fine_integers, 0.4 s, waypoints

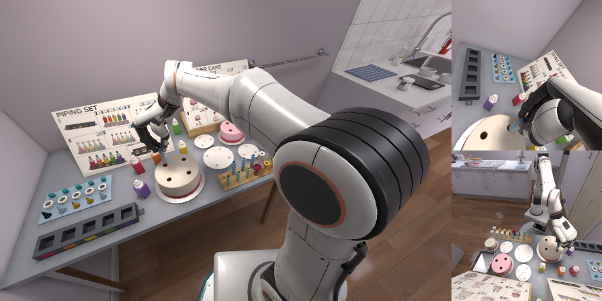R 489 381 1010, -1 -1 -100, 31 95 -1, 4, tips 22 52 176, 33 78 178, 8 77 177, -15 61 79, -31 59 72. Base. Camera 22 154 1459, 70 -3 -72, -5 -100 0
48864,38065,100996,-4999,-30933,200,414,2151,5244,17583,3348,7842,17778,844,7734,17737,-1463,6102,7932,-3123,5939,7201,0,0,0

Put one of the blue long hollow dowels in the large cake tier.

49001,38388,100663,-4962,-30948,-40,0,2251,5844,17383,3248,7441,17678,844,7434,17537,-1499,6151,7899,-3055,5931,7196,80,2,5
